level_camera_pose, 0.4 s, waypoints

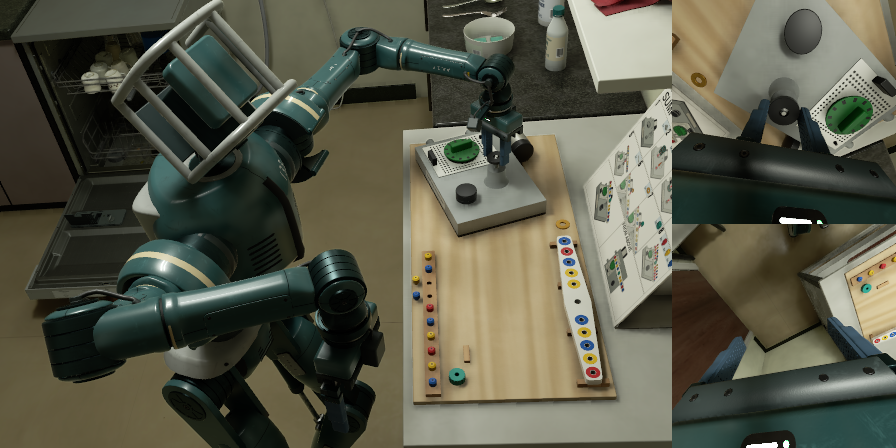R -88 897 671, 0 100 0, 36 0 93, 110. L 211 1108 1423, 0 100 0, -60 0 80, 39. Base. Camera 1236, -9 66 74, 99 13 0
R478724418500600500536500593110 L553777606500600500440500580039 B500500500

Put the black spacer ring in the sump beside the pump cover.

L553780606500600500440500580033
